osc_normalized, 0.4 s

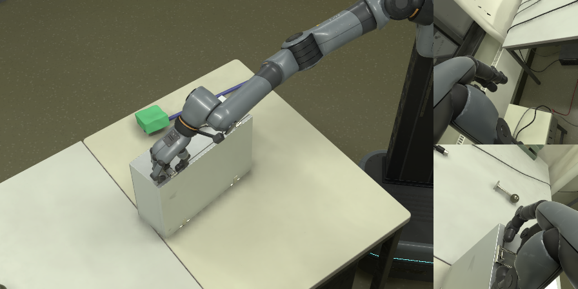R 563 -772 242, 3 -6 -100, 66 -75 6, 20, tips 18 21 107, 26 71 109, 6 43 75, -13 40 67. L 605 -47 436, 0 0 -100, -100 0 0, 96, tips 17 13 122, 29 -106 123, 6 -107 125, -18 -107 121. Camera 1694 -442 1734, -64 -11 -76, -15 99 -2

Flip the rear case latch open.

[-0.009, 0.010, -0.006, 0.037, 0.048, 0.000, 0.64, 0.000, 0.018, 0.003, -0.003, -0.021, -0.001, 0.000, 0.000, 0.000, 0.000, 0.000, 0.000, 0.000, 0.000, 0.000, 0.000, 0.000, 0.000, -1.00, 0.000, 0.000, 0.000, 0.000, 0.000, 0.000, 0.000, 0.000, 0.000, 0.000, 0.000, 0.000]
